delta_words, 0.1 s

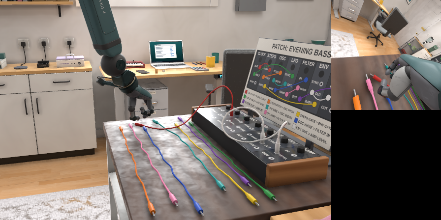R -83 346 1064, 3 100 -3, 68 0 74, 8, tips 17 30 106, 18 63 108, 6 43 75. Camera 1188, 0 28 96, 100 1 0

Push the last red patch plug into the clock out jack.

R left 2 down 20 away 2 tipaway 0 open 1t500500500i500500500m500500500
